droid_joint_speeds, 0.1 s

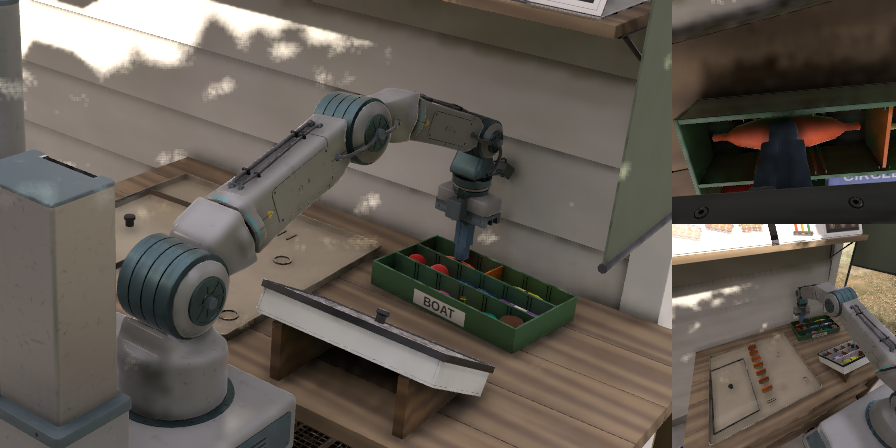R joints 1 64 -7 46 7 70 2, 757 -49 47, -1 0 -100, -15 -99 0, 0. Torso joints 477. Base. Camera -867 -868 895, 76 51 -41, 58 -81 7

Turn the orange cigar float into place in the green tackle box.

[0.04, -0.11, 0.00, -0.05, -0.01, 0.17, -0.03, 1.00, 0.000, 0.000, 0.000, 0.00]
